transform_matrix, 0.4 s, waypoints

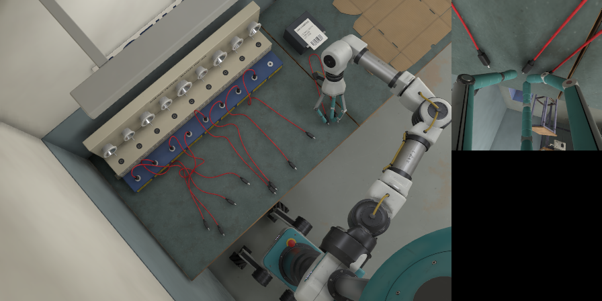R 329 -497 35, -44 30 -85, -56 -83 0, 14, tips 0 -26 200, 6 3 199, -6 4 200. Base. Camera 381 68 1525, 12 -13 -98, -76 -64 0
matrix: 0.701 -0.561 -0.440 0.329 -0.474 -0.828 0.299 -0.497 -0.532 -0.001 -0.847 0.035; gripper: 0.014; thumb: 0.000 -0.026 0.200; index: 0.006 0.003 0.199; middle: -0.006 0.004 0.200
base: 0.000 0.000 0.000

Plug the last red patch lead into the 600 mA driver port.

matrix: 0.712 -0.543 -0.446 0.336 -0.460 -0.840 0.288 -0.505 -0.531 0.000 -0.848 0.018; gripper: 0.013; thumb: 0.000 -0.026 0.199; index: 0.005 0.003 0.199; middle: -0.005 0.003 0.200
